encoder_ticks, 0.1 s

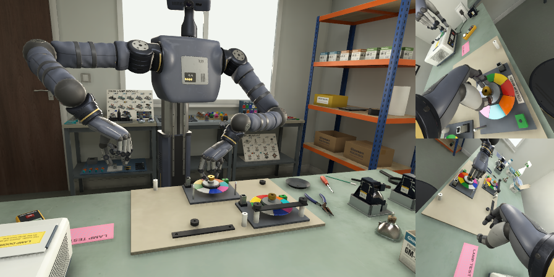R joints 51 88 -71 106 120 -52 -70, 401 -376 188, 0 0 -100, 34 94 0, 14, tips 15 27 124, 15 68 125, 6 44 74, -10 40 66, -21 39 60. L joints 38 24 -70 105 59 -61 -25, 369 -44 78, -1 0 -100, 3 100 0, 28, tips 15 -25 124, 24 -68 125, 6 -69 126, -10 -40 66, -21 -40 59. Torso joints 778. Base. Camera 1148 -489 444, -85 47 -24, 47 88 3
2627,3054,1241,3255,3413,1454,1254,14,15,27,124,15,68,125,6,44,74,-10,40,66,-21,39,60,2484,2327,1249,3237,2725,1352,1759,28,15,-25,124,24,-68,125,6,-69,126,-10,-40,66,-21,-40,59,778,0,0,2048

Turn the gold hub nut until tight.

2627,3054,1241,3255,3414,1454,1252,14,15,27,125,15,68,125,6,43,74,-10,40,66,-21,39,60,2365,2314,1304,3331,2405,1309,2133,27,16,-26,124,24,-67,125,6,-67,125,-10,-40,66,-21,-39,60,778,0,0,2048
